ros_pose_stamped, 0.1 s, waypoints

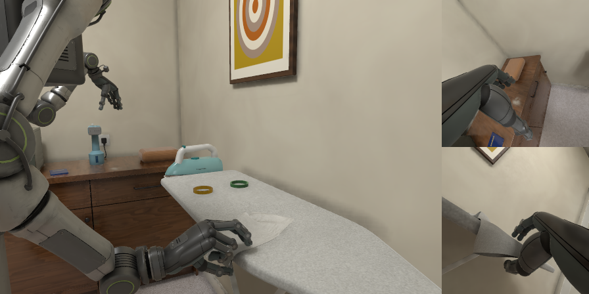R 104 -601 868, 53 -68 -51, 31 -41 86, 61, tips 18 16 148, 28 95 149, 7 95 149, -12 48 79, -25 46 71. L 729 265 1195, 0 0 -100, -100 0 0, 114, tips 18 13 147, 25 -124 148, 5 -124 149, -15 -125 145, -33 -123 122. Camera -483 -795 1205, 92 35 -15, 35 -93 -1
right_pose: {position: {x: 0.1043, y: -0.6015, z: 0.8683}, orientation: {x: 0.823, y: 0.280, z: 0.163, w: 0.467}}
right_gripper: {position: 0.0608}
right_thumb: {thumb_x: 0.0177, thumb_y: 0.0163, thumb_z: 0.1480}
right_index: {index_x: 0.0280, index_y: 0.0947, index_z: 0.1492}
right_middle: {middle_x: 0.0073, middle_y: 0.0950, middle_z: 0.1492}
right_ring: {ring_x: -0.0117, ring_y: 0.0478, ring_z: 0.0789}
right_little: {little_x: -0.0247, little_y: 0.0464, little_z: 0.0708}
left_pose: {position: {x: 0.7288, y: 0.2655, z: 1.1951}, orientation: {x: 0.707, y: -0.707, z: -0.001, w: 0.000}}
left_gripper: {position: 0.1142}
left_thumb: {thumb_x: 0.0179, thumb_y: 0.0126, thumb_z: 0.1470}
left_index: {index_x: 0.0251, index_y: -0.1241, index_z: 0.1484}
left_middle: {middle_x: 0.0048, middle_y: -0.1245, middle_z: 0.1491}
left_ring: {ring_x: -0.0149, ring_y: -0.1253, ring_z: 0.1446}
left_little: {little_x: -0.0334, little_y: -0.1229, little_z: 0.1224}

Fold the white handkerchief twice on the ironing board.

right_pose: {position: {x: 0.1018, y: -0.5988, z: 0.8714}, orientation: {x: 0.823, y: 0.282, z: 0.164, w: 0.465}}
right_gripper: {position: 0.0513}
right_thumb: {thumb_x: 0.0177, thumb_y: 0.0214, thumb_z: 0.1480}
right_index: {index_x: 0.0280, index_y: 0.0897, index_z: 0.1491}
right_middle: {middle_x: 0.0072, middle_y: 0.0899, middle_z: 0.1492}
right_ring: {ring_x: -0.0117, ring_y: 0.0480, ring_z: 0.0785}
right_little: {little_x: -0.0251, little_y: 0.0457, little_z: 0.0711}
left_pose: {position: {x: 0.7289, y: 0.2657, z: 1.1950}, orientation: {x: 0.707, y: -0.707, z: -0.001, w: 0.000}}
